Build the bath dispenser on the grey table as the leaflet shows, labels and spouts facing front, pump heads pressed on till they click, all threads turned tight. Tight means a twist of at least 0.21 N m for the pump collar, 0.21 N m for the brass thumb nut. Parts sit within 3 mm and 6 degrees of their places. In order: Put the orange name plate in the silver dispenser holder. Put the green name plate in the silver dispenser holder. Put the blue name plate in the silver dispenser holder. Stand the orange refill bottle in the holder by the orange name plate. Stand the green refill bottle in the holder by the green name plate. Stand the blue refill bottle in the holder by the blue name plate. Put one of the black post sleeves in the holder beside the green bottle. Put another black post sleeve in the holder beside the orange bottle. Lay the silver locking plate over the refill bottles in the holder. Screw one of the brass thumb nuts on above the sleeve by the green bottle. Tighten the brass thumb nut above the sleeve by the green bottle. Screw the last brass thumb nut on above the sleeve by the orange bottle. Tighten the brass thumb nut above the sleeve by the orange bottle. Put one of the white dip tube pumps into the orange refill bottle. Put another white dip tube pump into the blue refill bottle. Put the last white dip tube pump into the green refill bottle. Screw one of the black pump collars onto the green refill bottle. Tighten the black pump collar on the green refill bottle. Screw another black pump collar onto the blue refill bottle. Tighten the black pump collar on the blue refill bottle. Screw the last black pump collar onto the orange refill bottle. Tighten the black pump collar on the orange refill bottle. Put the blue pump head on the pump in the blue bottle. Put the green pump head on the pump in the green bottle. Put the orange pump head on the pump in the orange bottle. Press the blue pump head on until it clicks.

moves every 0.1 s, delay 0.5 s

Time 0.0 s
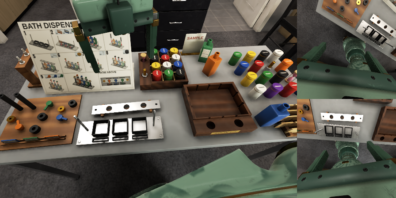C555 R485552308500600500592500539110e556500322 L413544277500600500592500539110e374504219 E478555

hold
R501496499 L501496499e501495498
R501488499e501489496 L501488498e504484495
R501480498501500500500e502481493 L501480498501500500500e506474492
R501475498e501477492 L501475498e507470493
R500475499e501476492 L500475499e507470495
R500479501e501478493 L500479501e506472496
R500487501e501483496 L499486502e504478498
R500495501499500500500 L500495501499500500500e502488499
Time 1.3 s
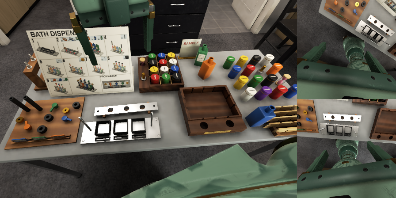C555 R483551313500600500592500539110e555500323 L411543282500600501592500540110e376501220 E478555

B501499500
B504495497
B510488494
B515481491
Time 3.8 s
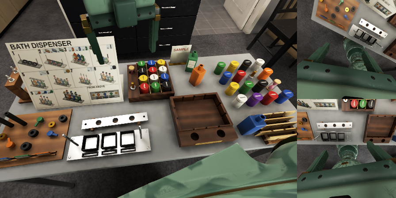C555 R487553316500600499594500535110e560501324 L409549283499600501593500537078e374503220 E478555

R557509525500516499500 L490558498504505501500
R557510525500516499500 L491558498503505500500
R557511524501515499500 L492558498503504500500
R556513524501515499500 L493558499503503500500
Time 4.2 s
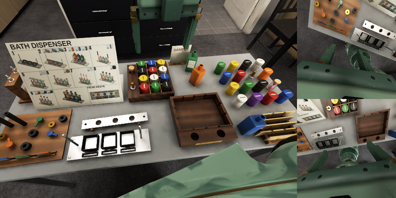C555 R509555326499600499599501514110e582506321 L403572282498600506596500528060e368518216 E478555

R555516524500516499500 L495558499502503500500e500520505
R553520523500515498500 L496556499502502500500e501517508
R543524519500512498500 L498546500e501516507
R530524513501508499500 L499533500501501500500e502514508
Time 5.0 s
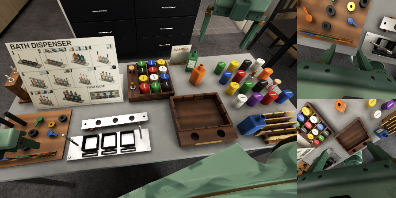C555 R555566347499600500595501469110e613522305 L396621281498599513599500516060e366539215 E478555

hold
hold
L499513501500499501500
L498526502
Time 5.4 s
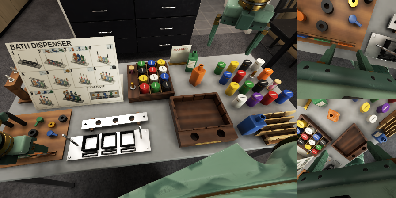C555 R563573351500600500593500462110e616526302 L396630281498599513599500515060e366543217 E478555

L498530501499499501500
L499524500
L500514499
hold
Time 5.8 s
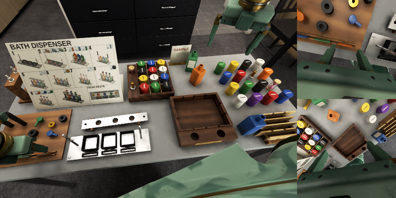C555 R563573351500600500593500462110e616526302 L396631281498599514599500515060e366543217 E478555

hold
hold
hold
L500500500500500500478
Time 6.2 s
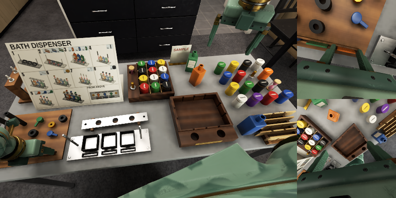C555 R563573351500600500593500462110e616526302 L395642281496599512599501516060e367548221 E478555

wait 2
L500499499
L500497499
L502488500
L508478500
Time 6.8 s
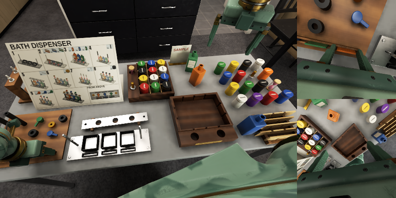C555 R563573351500600500593500462110e616526302 L395642281496599513599502516049e367549222 E478555

L526475500500501500500
L545478499e504493521
R500500500 L557485499
L562491499499501500500
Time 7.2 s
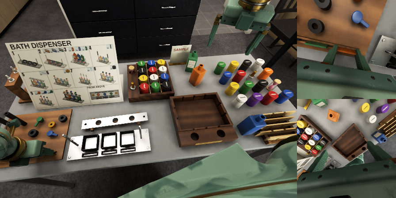C555 R563573351500600500593500462110e616526302 L395642281496599513599501516049e367549221 E478555

L563497499
L560501499500501499500
L547506499500501499500
L532509498
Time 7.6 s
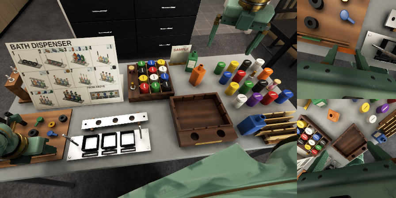C555 R563573351500600500593500462110e616526302 L406633281496599513599502516049e368546224 E478555

L516507499
L506503499
hold
hold
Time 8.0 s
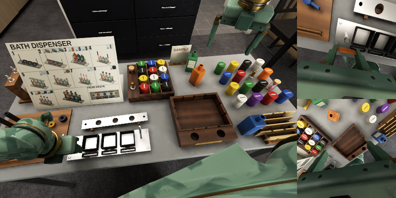C555 R563573351500600500593500462110e616526302 L431631282496599513599502515049e375549243 E478555

L499506500
L499513501
L499514501
L499511500
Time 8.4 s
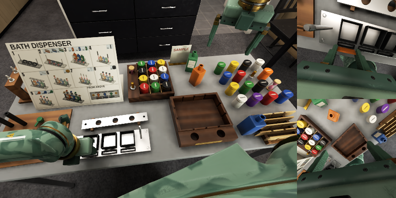C555 R563573351500600500593500462110e616526302 L440634282497599513599502514049e380552250 E478555

L500509499
L500508499
L500505500
hold
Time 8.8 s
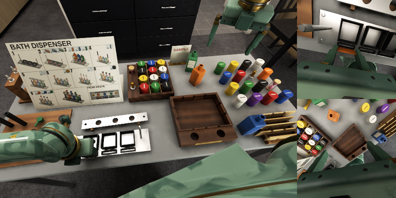C555 R563573351500600500593500462110e616526302 L440637282497599513599502514049e380554250 E478555

hold
L500500499500500500511
hold
hold
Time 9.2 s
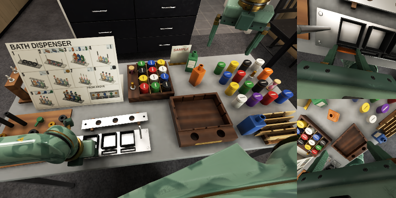C555 R563573351500600500593500462110e616526302 L439641282497599513599502514049e381557250 E478555

hold
L500498500
L500489500e499490503
L497479500
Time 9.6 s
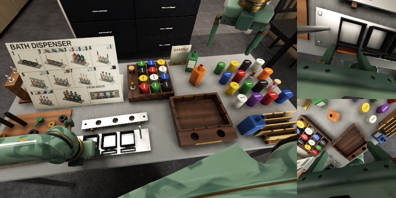C555 R563573351500600500593500462110e616526302 L439642282497599513599502514060e381557250 E478555

L484477499
L468481499
L454487498
L446490498
L442493498500499501500
L440494498
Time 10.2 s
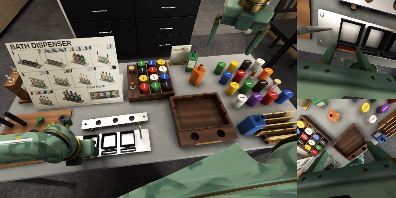C555 R563573351500600500593500462110e616526302 L439638282497599513599501514060e380554250 E478555

L440496498
L440498498
L441500498501500501500
L444503498501499501500
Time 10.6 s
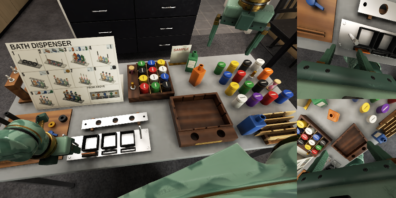C555 R563573351500600500593500462110e616526302 L422631281497599513599501514060e371547235 E478555

L455507498
L469509499
L484506499
hold
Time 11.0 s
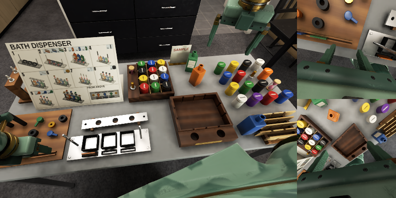C555 R563573351500600500593500462110e616526302 L397630280497599512599501515060e366543217 E478555

L500499500
hold
L500501500e500498503
L501511499e500499505
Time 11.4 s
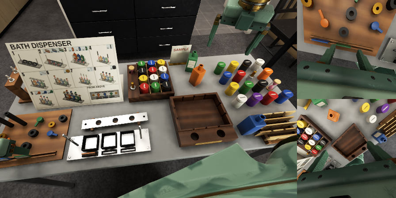C555 R563573351500600500593500462110e616526302 L378632278497599513599501516060e366543210 E478555

L501520499
L501523499
L501520500
L500511500
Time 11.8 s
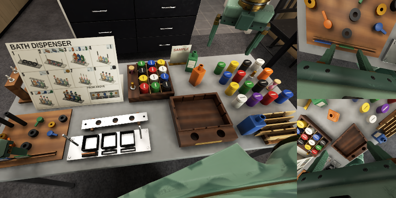C555 R563573351500600500593500462110e616526302 L376633278496599513599502516060e365543209 E478555

hold
hold
hold
hold
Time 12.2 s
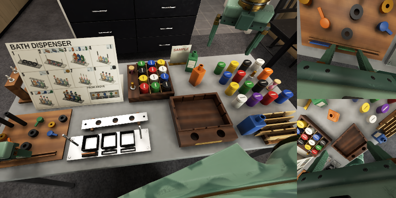C555 R563573351500600500593500462110e616526302 L377640278496599513599502516060e366545213 E478555

L500500499500499499478
hold
L500500500500500500500
hold
L502494500
L505484500
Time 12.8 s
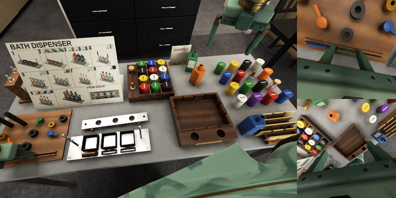C555 R563573351500600500593500462110e616526302 L377642278496599513599502516060e366546214 E478555

L518478501
L538480502
L554485503
L562489504500501500500
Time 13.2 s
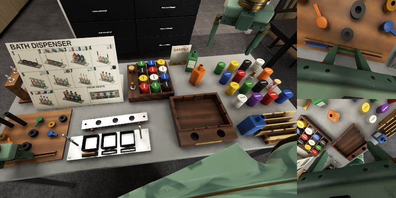C555 R563573351500600500593500462110e616526302 L377643278497599513599501516049e366546214 E478555

L564492504e507502537
L565494504e510502544
L565495503
L565496503499501499500
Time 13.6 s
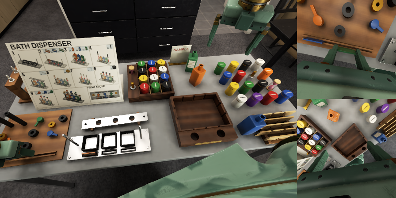C555 R563573351500600500593500462110e616526302 L385635279496599513599501516049e366544213 E478555

L565497504
L565498504
L565499504
L564500503
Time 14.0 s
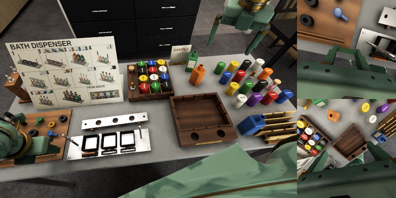C555 R563573351500600500593500462110e616526302 L411632281496599514599502516049e368545228 E478555

L563503503500501500500
L563506504
L554509503
L539512502
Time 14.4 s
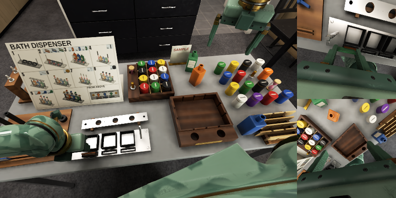C555 R563573351500600500593500462110e616526302 L438630284496599513599502515049e379549250 E478555

L523511501
L509506500
hold
hold
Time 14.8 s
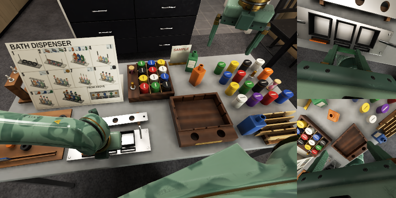C555 R563573351500600500593500462110e616526302 L465632286495599513599503514049e400553270 E478555

hold
L500506501501500500500
L500512502503499500500
L499514501
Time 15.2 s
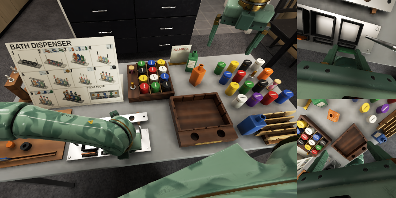C555 R563573351500600500593500462110e616526302 L476636287496599514599502514049e411558275 E478555

L499511500
L500506500
hold
L500500500
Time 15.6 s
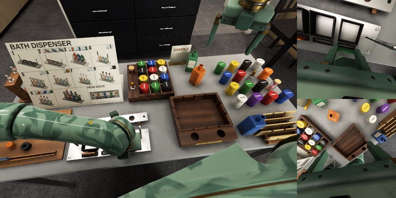C555 R563573351500600500593500462110e616526302 L476637287496599514599502514049e411559275 E478555

hold
L500500500500500500511
hold
L500500499
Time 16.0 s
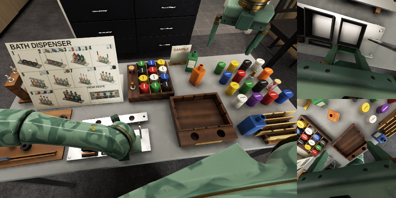C555 R563573351500600500593500462110e616526302 L476642288496599516599502515049e411562274 E478555

hold
L500498499
L499488500
L494477500
L476477498498500500500
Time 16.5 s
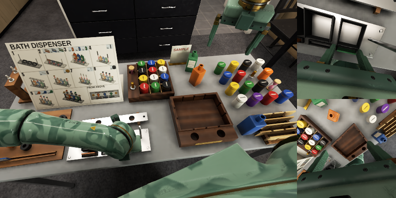C555 R563573351500600500593500462110e616526302 L476642288496599516599502515060e411562274 E478555

L455483495496500500500
L441488495496500500500
L435492494495500500500
L433494494495500500500
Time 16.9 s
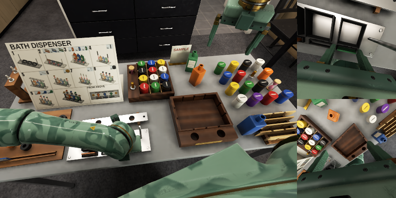C555 R563573351500600500593500462110e616526302 L476640288496599516599502514060e411561274 E478555

L433495494495499499500
L432497494495499500500
L432498494495500500500
L432498494495500500500
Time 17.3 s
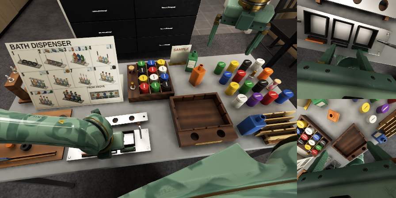C555 R563573351500600500593500462110e616526302 L460632286497599512599502514060e396553267 E478555

L432498494495499500500
L432499494495499500500
L432500494495500500500
L432500494495500500500
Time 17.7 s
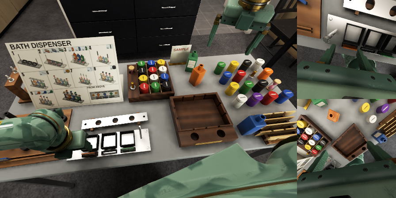C555 R563573351500600500593500462110e616526302 L432630283498600505599501515060e376547246 E478555

L432501495495500500500
L433503495495500501500
L436505494495500501500e500499498
L446507495496500500500
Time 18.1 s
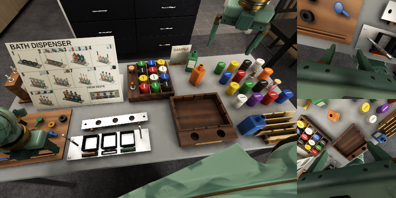C555 R563573351500600500593500462110e616526302 L404629280500600498599501516060e368543227 E478555

L461508497497500500500
L480506498
L493502500
hold
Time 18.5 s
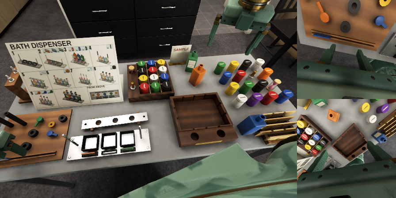C555 R563573351500600500593500462110e616526302 L375630277501600490599501516060e366543218 E478555

L501500500500500501500
hold
L500501500
L501510499
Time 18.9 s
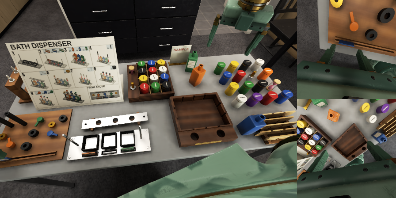C555 R563573351500600500593500462110e616526302 L358633275502599485599500516060e367544220 E478555

L501519499
L501523500
L500520500
L500511499
